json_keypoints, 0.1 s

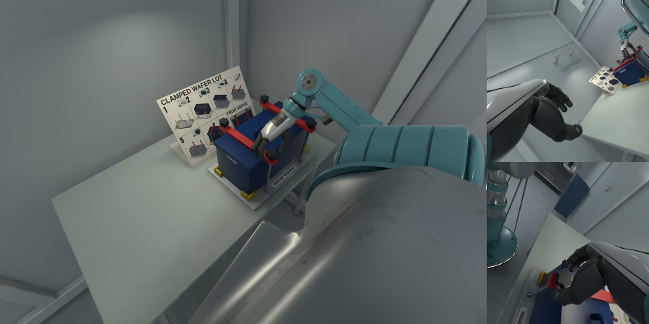R 293 -478 947, 0 0 -100, 51 86 0, 52, tips 15 13 125, 21 80 125, 4 80 125. L 297 289 1036, 40 -51 -76, -52 56 -64, 40, tips 15 -20 124, 22 -74 125, 4 -74 125. Base. Head -54 49. Camera 96 -63 1416, 39 -53 -75, -81 -59 0
{"right": {"points": [292.9, -478.2, 1067.4, 274.6, -509.2, 947.5, 311.0, -447.3, 947.4], "thumb": [14.8, 13.3, 124.7], "index": [21.1, 80.0, 125.3], "middle": [4.2, 80.2, 125.2]}, "left": {"points": [248.9, 350.2, 1128.0, 281.4, 306.2, 1017.1, 312.5, 272.7, 1055.6], "thumb": [15.3, -19.5, 123.9], "index": [21.5, -74.1, 124.9], "middle": [3.8, -74.5, 125.5]}, "base": [0.0, 0.0, 0.000], "head": [-0.936, 0.848]}

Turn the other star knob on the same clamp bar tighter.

{"right": {"points": [293.8, -478.2, 1067.3, 289.7, -514.0, 947.4, 297.8, -442.7, 947.3], "thumb": [14.9, 13.3, 124.8], "index": [21.1, 79.9, 125.3], "middle": [4.2, 80.3, 125.1]}, "left": {"points": [249.0, 350.2, 1128.1, 281.4, 306.3, 1017.1, 312.7, 272.7, 1055.7], "thumb": [15.4, -19.3, 123.9], "index": [21.5, -74.2, 124.9], "middle": [3.8, -74.8, 124.8]}, "base": [0.1, 0.0, 0.000]}
